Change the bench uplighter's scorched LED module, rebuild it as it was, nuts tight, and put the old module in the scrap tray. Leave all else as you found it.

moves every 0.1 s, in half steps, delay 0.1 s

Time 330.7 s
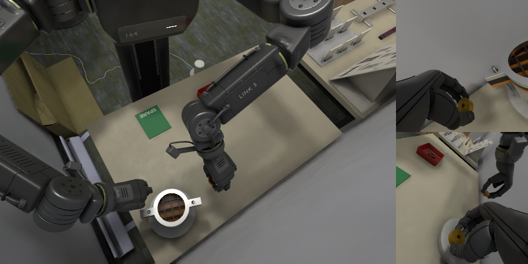C565 R476639273500600500594500535019t512523604i520555605m505553605r491536547l482535543e394584305 L523636282501600500436500576019t513477604i520446605m505445606r492464547l482465543e560564350

R550434451500484500500 L445432434499488502500e413484470
R543448456500484500500 L453454445498488499500e426504474
R533470467500486500500 L465486461498490499500e446528474
R523496480500486500500 L480516477498492499500e470546479
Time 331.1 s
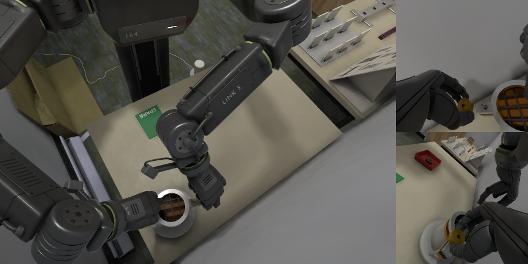C565 R483628264500600500590500544019t512523604i520555605m505553605r491536547l482535543e407581301 L514626271500600500430500572019t513477604i520446605m505445606r492464547l482465543e546561345

R513512491 L491528491499494502500e489546486
L496522498e497534492
R504506502 L499510502
hold
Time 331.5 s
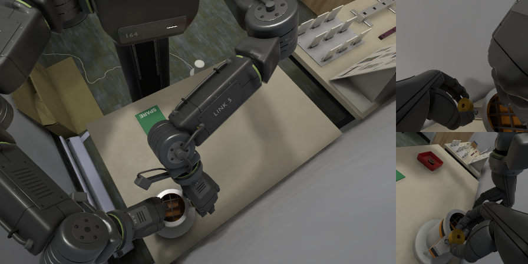C565 R486630262500600501587500548019t512523604i520555605m505553605r491536547l482535543e413581299 L512630268500600500428500569019t513477604i520446605m505445606r492464547l482465543e543567343

hold
hold
hold
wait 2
L502498505t499488497
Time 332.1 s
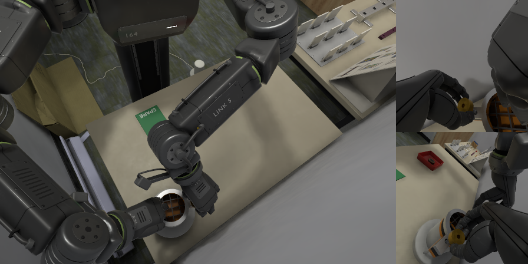C565 R486630262500600500587500548019t512523604i520555605m505553605r491536547l482535543e414582299 L512630268500600500428500569019t513477604i520446605m505445606r492464547l482465543e543567342

hold
hold
hold
R497498505 L498500504
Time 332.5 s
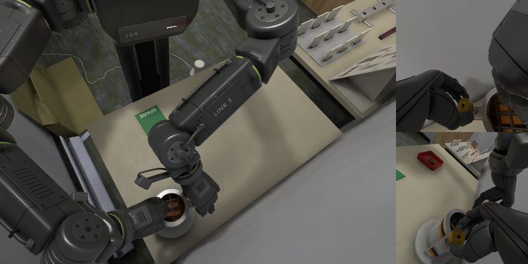C565 R486630262500600500587500548019t512523604i520555605m505553605r491536547l482535543e414582299 L512630269500600500428500569019t512477604i520446605m505445606r492464547l482465543e543567343

R495500506 L494502504e497516496
R495502506 L494504504e496522494
R497504505 L496504503e500524496
R500508504 L498508504
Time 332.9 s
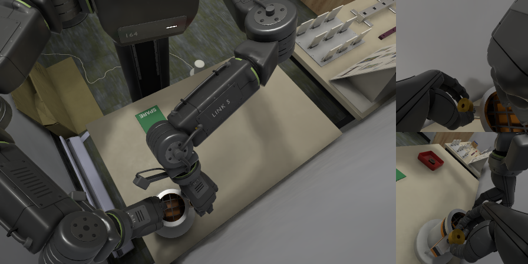C565 R485630262500600500588500548019t512523604i520555605m505553605r491536547l482535543e413582300 L512630269500600500428500569019t512477604i520446605m505445606r492464547l482465543e543569342

R502512505 L501512503
R502514505t500511497m501497499 L501514503
R500514504 L501514503
R501510503 L500510504e501516498
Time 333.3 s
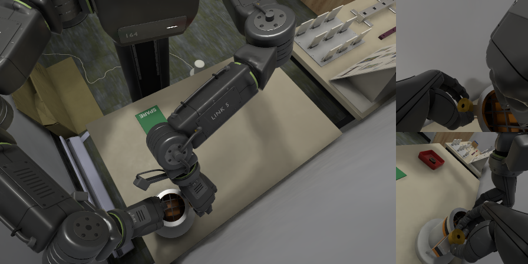C565 R485633263500600500588500548019t512523604i520555605m505553605r491536547l482535543e412583300 L511633269500600500428500569019t512477604i520446605m505445606r492464547l482465543e543571342

Le501514498
hold
hold
Lt501488497i499504499m500509496
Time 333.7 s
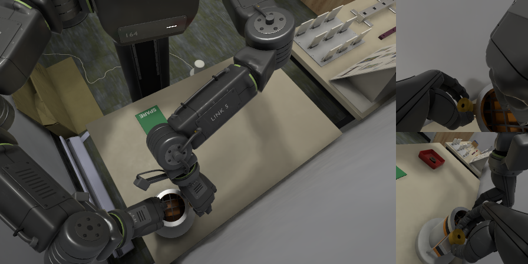C565 R485633263500600500588500548019t511523604i520555605m506553605r491536547l482535543e413583300 L511633269500600500428500569019t512477604i520446605m505445606r492464547l482465543e544573342

hold
R500500504500506500500t502512497i499491498m499495499 L501502503500506500500t501486496i499505499m500510496
R498500504500518500500t503513497 L500500504500520500500e509486504
R498500504499546502500t503513496 L500500504500548500500t501485495e532478513
R496500503499584502500m500495498 L502500505500584500500
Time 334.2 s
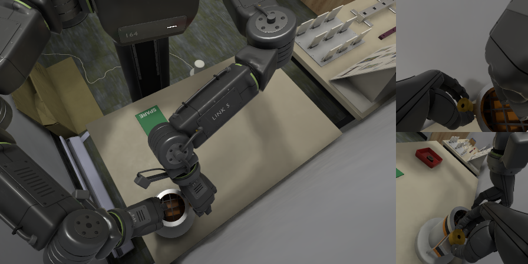C565 R485633263500600500590500543019t511523604i520554605m505553605r491536547l482535543e412583300 L511633269500600500432501574019t513477604i520446605m505445606r492464547l482465543e544572342

R496500503499612502500e425464522 L501500507500610500500t501485496i499506498
R496500503498626499500 L501500507500626500500
R497500505499628497500e457434520 L501500507499630502500
R497498505500628496500e481442513 L501500507499628502500
